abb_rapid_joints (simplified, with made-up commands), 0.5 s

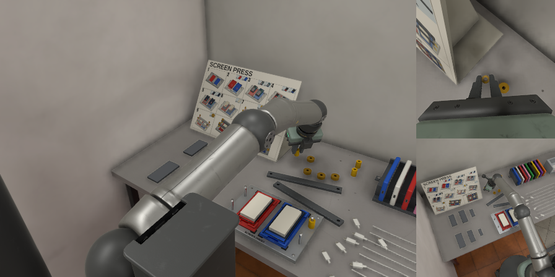R joints 95 72 6 41 16 51 -58, 69 -782 42, 29 -29 -91, -70 -71 1, 16. Torso joints 527. Camera -318 177 757, 54 -64 -55, -79 -62 -5
MoveAbsJ [94.7,72.5,5.6,41.2,15.8,51.3,-57.7], v10, fine, tool0;
g_MoveTo 16.4;
Set_torso [526.5];

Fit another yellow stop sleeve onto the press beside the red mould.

MoveAbsJ [100.0,52.4,11.8,77.5,17.3,38.7,-69.8], v300, fine, tool0;
g_MoveTo 13.1;
